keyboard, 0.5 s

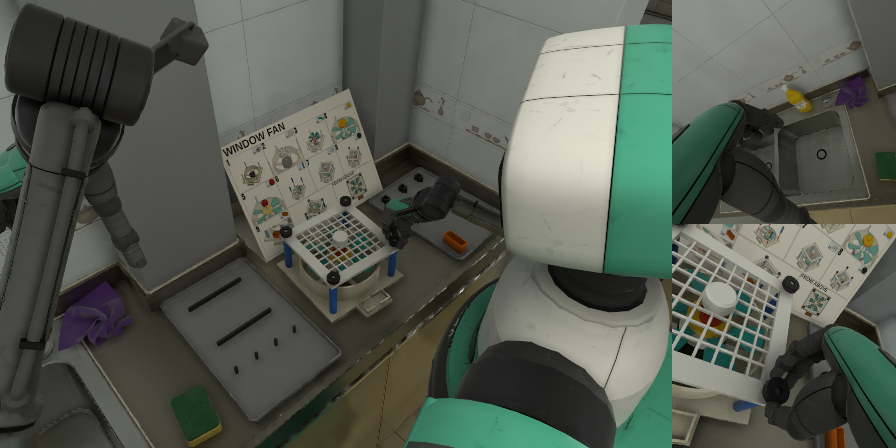R 139 811 814, -1 100 -1, -43 0 90, 20, tips 15 27 124, 25 63 126, 6 62 125, -10 41 57, -22 41 52. L -228 332 339, 0 100 0, 87 0 -49, 96, tips 15 12 123, 21 -106 124, 4 -106 125, -13 -107 122, -28 -104 102. Base. Camera 1719, 0 69 73, 100 -1 0

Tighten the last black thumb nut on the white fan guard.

R> e27 x15 ring -1 1 0 little -1 2 -2
